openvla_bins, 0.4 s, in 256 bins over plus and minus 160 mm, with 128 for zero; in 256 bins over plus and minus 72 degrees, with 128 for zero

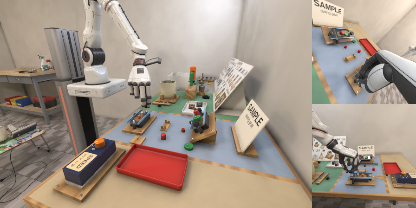R -53 -4 745, 3 94 34, 9 34 -94, 16, tips 22 45 177, 33 82 178, 9 83 178, -14 60 82, -31 58 75. Base. Camera 340, -3 -94 -34

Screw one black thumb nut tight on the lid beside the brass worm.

128 139 132 128 128 128 2 128 128 128 128 128 128 128 128 128 128 128 128 128 128 128 128 128 128
